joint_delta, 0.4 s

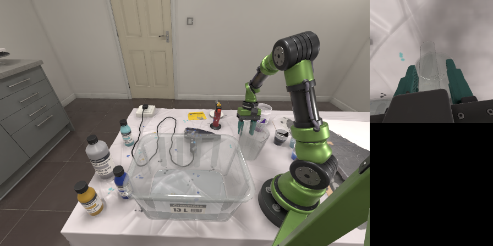R joints 4 27 -37 114 -1 72 -30, 268 -183 78, -19 17 -97, -67 -74 0, 46. Camera 44 440 562, 59 -55 -59, -68 -73 0

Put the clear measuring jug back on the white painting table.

R497490497494489513502514
